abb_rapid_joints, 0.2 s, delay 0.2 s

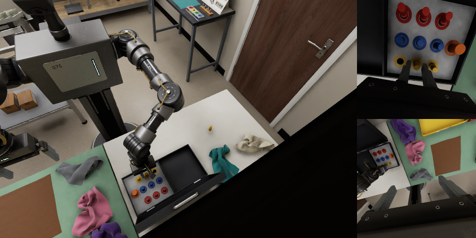R joints 143 8 -132 79 -74 57 148, 547 -175 1303, 0 0 -100, 0 -100 0, 110. L joints 87 12 -108 82 -69 -8 159, 578 114 889, 14 0 -99, -2 -100 0, 28. Torso joints 789. Base. Camera 880 98 1835, -47 28 -84, 45 89 5
T_ROB_R: MoveAbsJ [143.1,8.4,-132.1,78.7,-73.5,56.9,148.3], vmax, fine, tool0;
T_ROB_R: g_MoveTo 110.0;
T_ROB_L: MoveAbsJ [87.3,12.5,-107.9,82.3,-68.8,-7.6,158.8], vmax, fine, tool0;
T_ROB_L: g_MoveTo 28.0;
Set_torso [789.2];
Set_base [0.0,0.0,0.0];

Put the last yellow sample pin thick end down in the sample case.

T_ROB_R: MoveAbsJ [143.1,8.5,-132.0,78.8,-73.6,56.8,148.4], vmax, fine, tool0;
T_ROB_L: MoveAbsJ [92.0,14.6,-107.1,87.0,-71.2,-4.9,161.8], vmax, fine, tool0;
